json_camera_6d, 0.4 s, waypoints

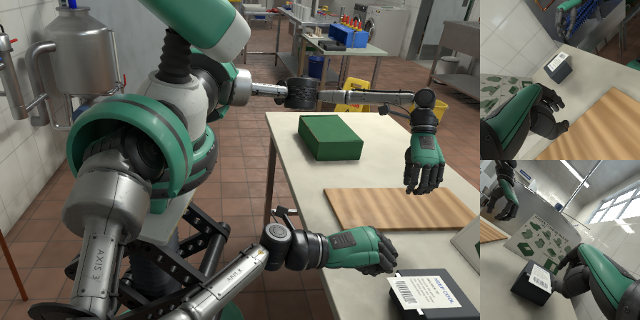R 263 195 635, 68 62 40, 73 -61 -29, 13, tips 15 27 125, 15 66 125, 6 44 75, -10 40 66, -22 39 60. L 443 66 892, -5 87 49, 13 -48 87, 26, tips 15 -26 124, 21 -67 125, 4 -68 125, -12 -68 121, -27 -70 109. Base. Camera 1402, 3 -87 -49
{"right": {"position": [0.263, 0.195, 0.635], "rotation": [-0.065, -0.494, 0.867, 0.734, -0.612, -0.294], "gripper": 0.013, "thumb": [0.015, 0.027, 0.125], "index": [0.015, 0.066, 0.125], "middle": [0.006, 0.044, 0.075], "ring": [-0.010, 0.040, 0.066], "little": [-0.022, 0.039, 0.060]}, "left": {"position": [0.443, 0.066, 0.892], "rotation": [-0.991, -0.102, 0.089, 0.128, -0.483, 0.866], "gripper": 0.026, "thumb": [0.015, -0.026, 0.124], "index": [0.021, -0.067, 0.125], "middle": [0.004, -0.068, 0.125], "ring": [-0.012, -0.068, 0.121], "little": [-0.027, -0.070, 0.109]}, "base": [0.000, 0.000, 0.000]}

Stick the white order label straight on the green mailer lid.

{"right": {"position": [0.283, 0.250, 0.667], "rotation": [-0.078, -0.493, 0.867, 0.542, -0.751, -0.378], "gripper": 0.013, "thumb": [0.015, 0.027, 0.125], "index": [0.015, 0.067, 0.126], "middle": [0.006, 0.044, 0.075], "ring": [-0.010, 0.040, 0.066], "little": [-0.021, 0.039, 0.060]}, "left": {"position": [0.443, 0.066, 0.891], "rotation": [-0.991, -0.102, 0.089, 0.128, -0.484, 0.866], "gripper": 0.026, "thumb": [0.015, -0.027, 0.125], "index": [0.021, -0.067, 0.125], "middle": [0.004, -0.068, 0.125], "ring": [-0.012, -0.068, 0.121], "little": [-0.027, -0.070, 0.109]}, "base": [0.000, 0.000, 0.000]}
